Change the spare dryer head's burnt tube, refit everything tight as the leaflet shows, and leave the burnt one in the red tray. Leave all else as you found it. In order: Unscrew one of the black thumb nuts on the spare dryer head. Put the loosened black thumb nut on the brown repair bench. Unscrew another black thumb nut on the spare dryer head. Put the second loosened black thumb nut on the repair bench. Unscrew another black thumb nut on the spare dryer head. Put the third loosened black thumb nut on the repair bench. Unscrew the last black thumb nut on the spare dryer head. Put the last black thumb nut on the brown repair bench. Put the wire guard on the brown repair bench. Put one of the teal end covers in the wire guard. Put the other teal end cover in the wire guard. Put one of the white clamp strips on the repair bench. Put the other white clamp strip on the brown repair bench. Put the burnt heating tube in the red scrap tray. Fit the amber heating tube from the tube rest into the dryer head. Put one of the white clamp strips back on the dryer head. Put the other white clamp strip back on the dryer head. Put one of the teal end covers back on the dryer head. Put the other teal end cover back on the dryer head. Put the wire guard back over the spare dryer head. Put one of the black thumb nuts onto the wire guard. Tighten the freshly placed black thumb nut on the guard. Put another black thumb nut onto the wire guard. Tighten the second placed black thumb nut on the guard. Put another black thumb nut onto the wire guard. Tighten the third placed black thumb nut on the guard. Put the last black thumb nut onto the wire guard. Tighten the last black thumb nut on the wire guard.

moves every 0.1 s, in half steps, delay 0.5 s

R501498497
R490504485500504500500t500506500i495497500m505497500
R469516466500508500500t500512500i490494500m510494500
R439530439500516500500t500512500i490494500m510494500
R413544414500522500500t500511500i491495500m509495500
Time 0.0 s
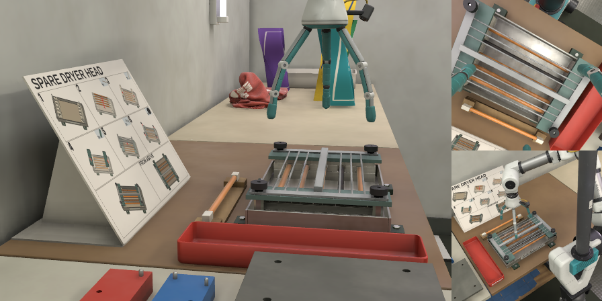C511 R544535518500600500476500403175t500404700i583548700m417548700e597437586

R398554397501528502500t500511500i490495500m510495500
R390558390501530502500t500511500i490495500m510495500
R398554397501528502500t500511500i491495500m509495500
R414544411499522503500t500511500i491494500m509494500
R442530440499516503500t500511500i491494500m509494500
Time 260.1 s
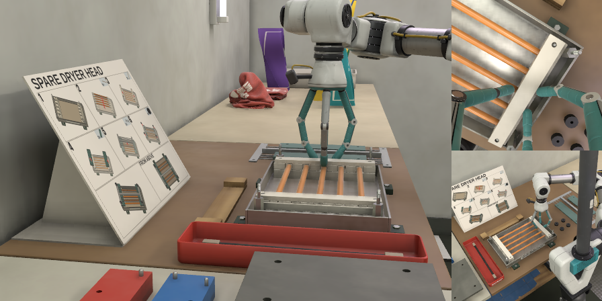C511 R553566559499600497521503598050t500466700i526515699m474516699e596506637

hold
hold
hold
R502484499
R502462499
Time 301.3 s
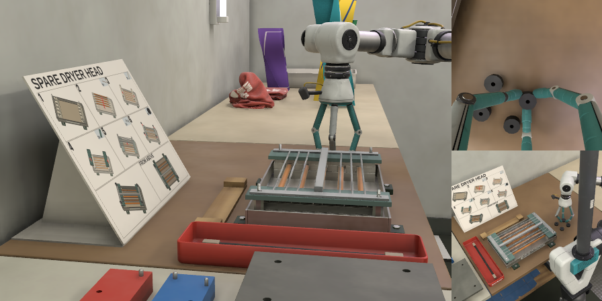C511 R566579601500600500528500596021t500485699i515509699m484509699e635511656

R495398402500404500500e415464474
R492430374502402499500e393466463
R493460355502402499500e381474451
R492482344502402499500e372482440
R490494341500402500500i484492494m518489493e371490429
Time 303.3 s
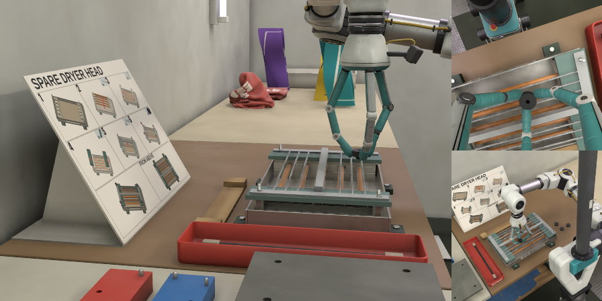C511 R560552502501600500422501437021t500485699i514509699m484509699e563495589

hold
R502498495
R502498499499500503500
Rt499511497m519490493
R502498499
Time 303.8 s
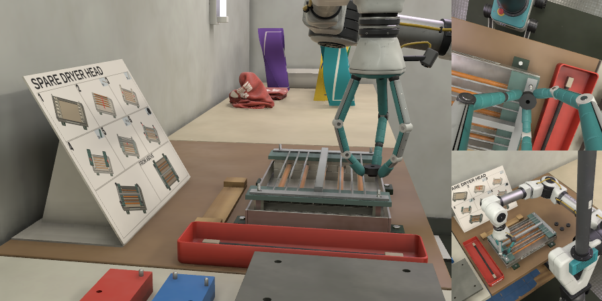C511 R559553480501600500459501409021t500485699i514509699m484509699e559496567

R504500498
R513510503
R522520504
R521524505
R514520502
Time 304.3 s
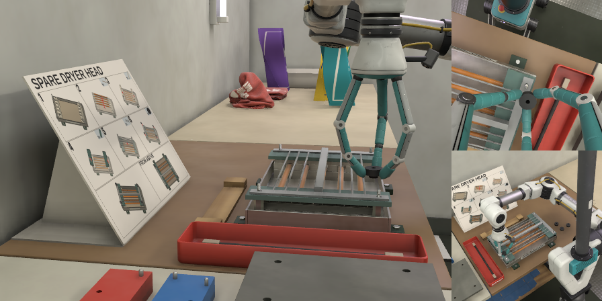C511 R558553479500600500460500408021t500485699i515509699m484509699e559496567

R506514499
R504510498
R501508497
R501508497
R501510497500496500500
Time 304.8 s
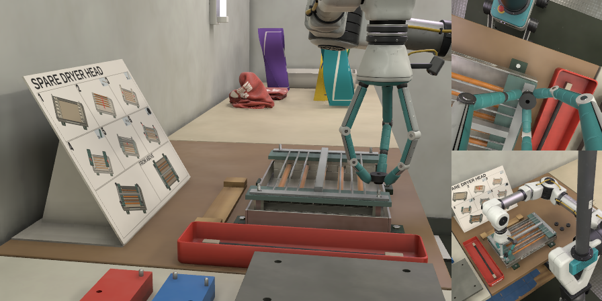C511 R561557480500600500460499408021t500485699i515509699m484509699e559498568

R501512497500492500500
R502512499
hold
hold
hold
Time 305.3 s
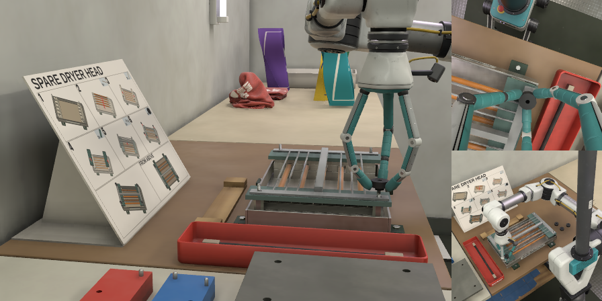C511 R561558480500600499461499408021t500485699i515509699m484509699e559499568

R502498499500510500500
R502498499500526500500
R502498499500552500500
R504500498500578500500
R504500498500608500500i483493494m519489492e502484504
R502498499500632500500
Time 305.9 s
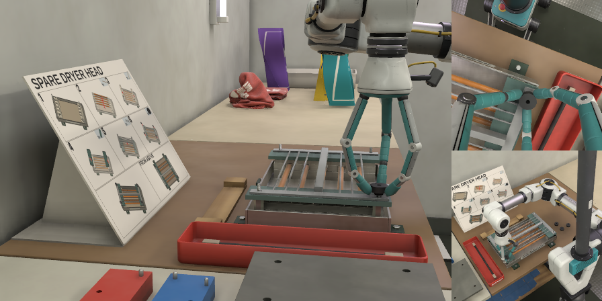C511 R561560480500600499463499407021t500485699i514510699m484509699e559500568

R502498499500646500500
R502498499499654498500
R500498500499656498500t499510497i482494494m517487493
R500498500499656498500
R501498502500656500500t499510497i481495494m518486492
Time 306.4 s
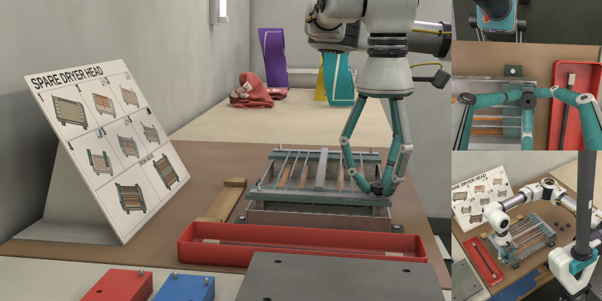C511 R561560480500600499423499436021t500486699i516509699m485511699e559497568

R501498502500656500500
R502498504500656500500
R502498504500656500500
R504498503500656500500i480497494m517487492e507470505
R504498503500656500500
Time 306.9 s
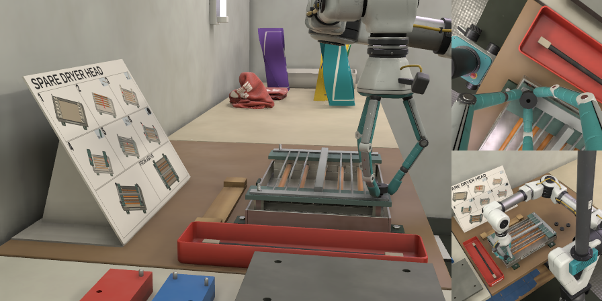C511 R561560479500600499408500539021t500485699i517509699m486510699e560494569

R504498503500656500500
R504498503499656498500t500513496i481498494m516489493
R505498502499656498500
R505498502499656498500
R507496501499656498500e512462501
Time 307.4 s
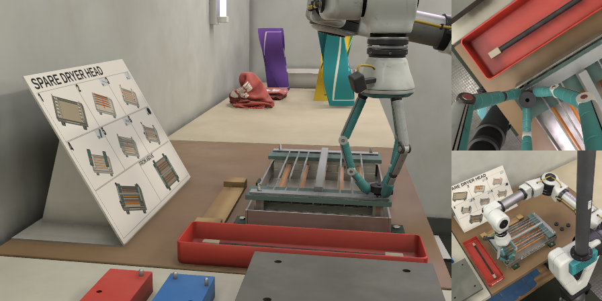C511 R561560479499600499495501600021t500483700i516508699m486508698e561488569

R507496501499656498500i484497495m518491493
R507496501499654498500
R506496499499654498500
R506496499499656498500
R506496499499656498500t499513496i485495495
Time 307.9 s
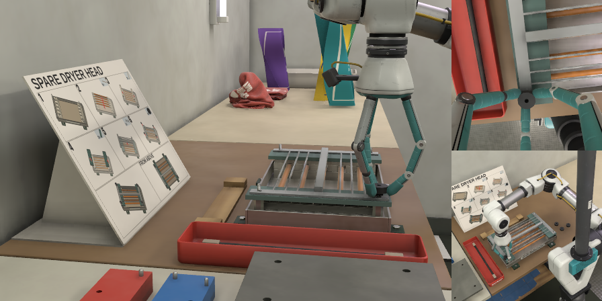C511 R560560480499600499588501548021t500483700i514509698m484507699e563482569

R506496499499656498500
R505496497499648498500t499513496i486494495m520492493e521452489
R504496498499606498500
R504496498500558500500
hold
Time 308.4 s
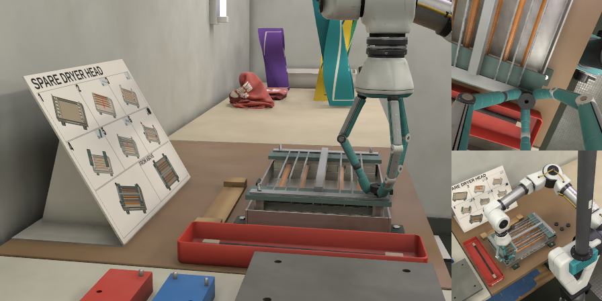C511 R561560480499600499582500442021t500484699i513510698m483507699e566473568

hold
hold
hold
R504496498500494500500t499506498i493496498m510495497
R504496498502482499500t500499500i500500501m500500501
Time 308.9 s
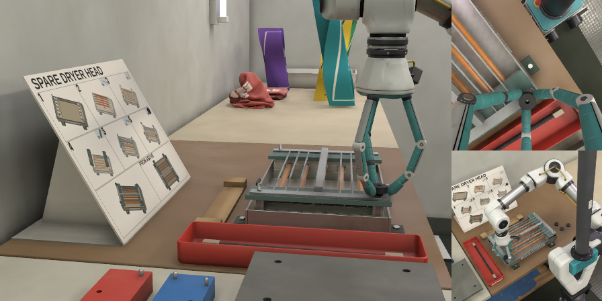C511 R561560480500600500516500401021t500485699i514510699m483509699e569466566

R503496496502450499500i501500500m499500500
R503498496502418499500t500498500i502501500m499501500
R500498496500386500500t500498500i502501499m500502499
R498500496500364500500t500498500i503502500m499502500
R500498496500352500500t500495499i503501500m498503499
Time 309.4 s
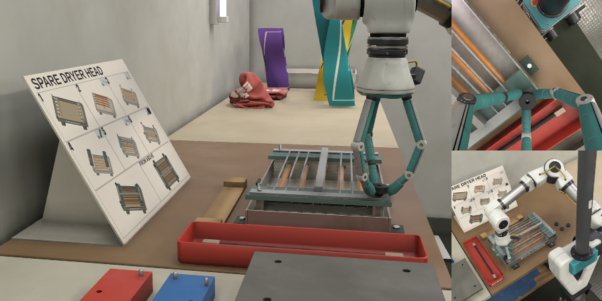C511 R561560480500600500518500402023t500485699i514510699m482509700e569466566

R500500496500346500500t500495500i503500501m498502500
R498498496500344500500i503500500m500501500
R498498496500344500500i502500500
R500498496500346500500
R501500497501346502500
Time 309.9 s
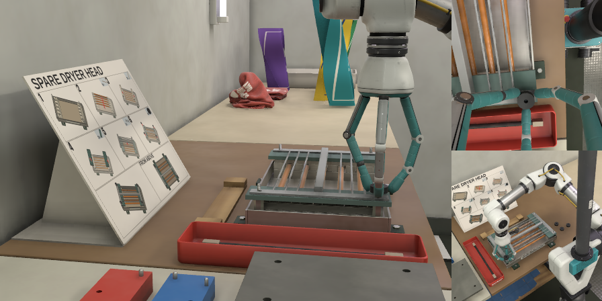C511 R561560480500600500582500443030t500480699i517512699m479511699e565474567

R503500496501344502500
R502498499501344502500
R501498497500344500500
R502498499500344500500
R501500497500344500500
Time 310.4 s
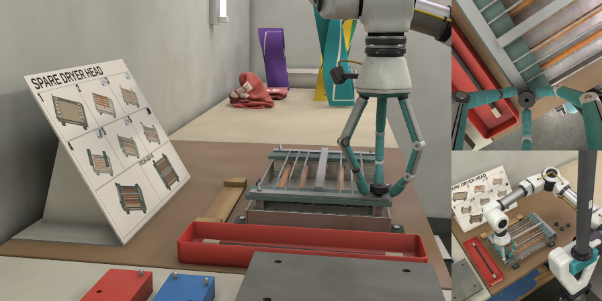C511 R561560479500600500587500549035t500476700i520512699m479512699e562483568

R502500499500344500500
R503498496500344500500
R501498497500346500500
R503498496500346500500
R502498499500344500500
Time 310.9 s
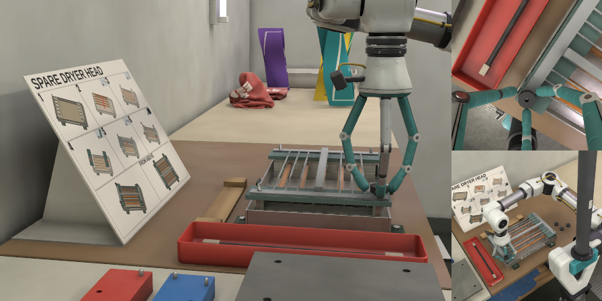C511 R561560479500600500494500600035t500476700i520512699m479512699e560490568

R502500499500344500500
R501498497500344500500
R501498497500344500500
R501500497500344500500
R503500496500344500500
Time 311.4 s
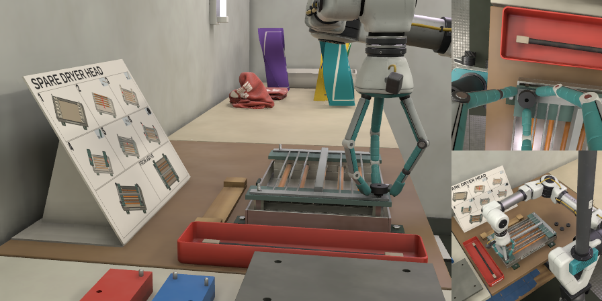C511 R561560479500600500408500538035t500476700i520512699m479512699e559495568

R504498498501352502500
R504498498501394502500
R501498497500442500500
hold
hold
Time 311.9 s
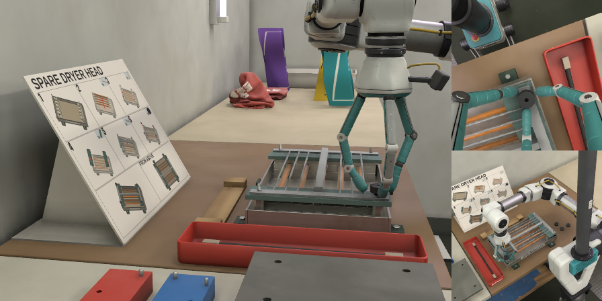C511 R561560479501600500425500433035t500476700i520512699m479512699e559499567

hold
hold
R504500498501502502500t500505500i496498500m504498500
R502500499501506502500
R502498499500514500500t500505500i497498500m504498500
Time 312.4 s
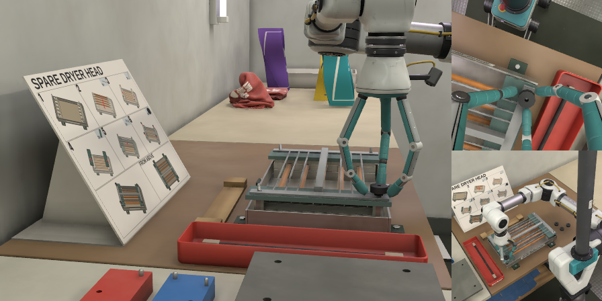C511 R560560479500600500464500407035t500476700i520512699m479512699e559500567

R501498497500524500500t500505500i497498500m504498500
R501498497500548500500t500501500i497498500m504498500e501490502
R503500496500574500500i501500500m504497500
R503500496500608500500t500505499i496498499m503497499
R502500499500632500500t500511497i490496497m509493496
R502498499500646500500t500512496i486494496m511491495
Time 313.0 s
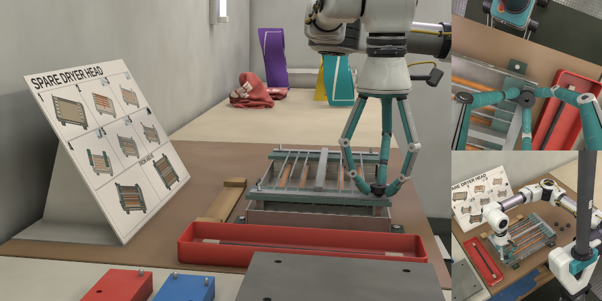C511 R561560480500600500458500409025t500481700i517510699m484510700e559500567

R502498499500652500500m510490495
R501498497500656500500t500511496i485493495m512489495
R502498499500656500500t500512496i484492494m514487494
R502498499500656500500t500514495i482491493m515486493
R502498499500656500500i482492493
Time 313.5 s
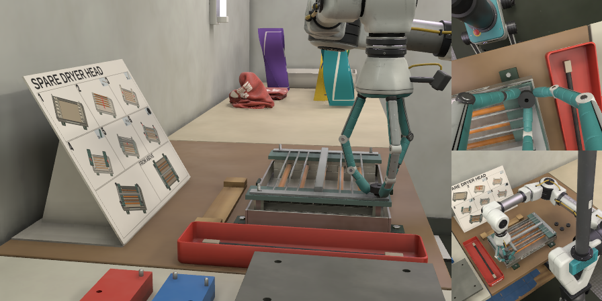C511 R561560479500600500407500463022t500483700i516508699m486510699e559497568

R502498499500656500500e505474506
R502498499500656500500t500513496
R504496498500656500500
R504498498500656500500
R504498498500656500500
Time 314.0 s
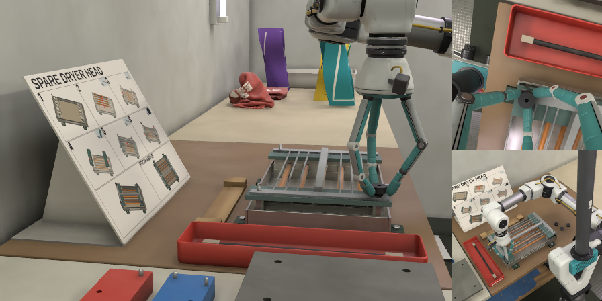C511 R561560479500600500426500567021t500484699i515508699m486510699e560493568

R504498498500656500500
R503498496500656500500
R503498496500656500500
R503498496500656500500e510464497
R503498496500656500500
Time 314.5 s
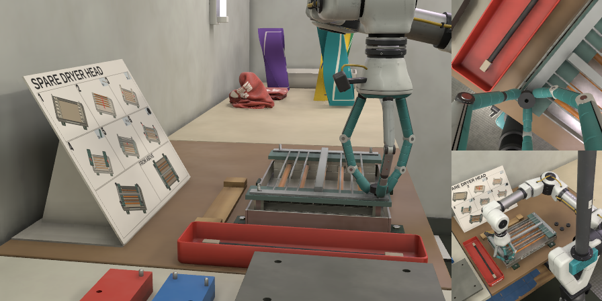C511 R560560479500600500528500596021t500483699i515508699m486510699e561488568

R501498497500656500500i482493494m514485493
R501496497500656500500
R501498497500656500500
R501498497500656500500
R501498497500656500500
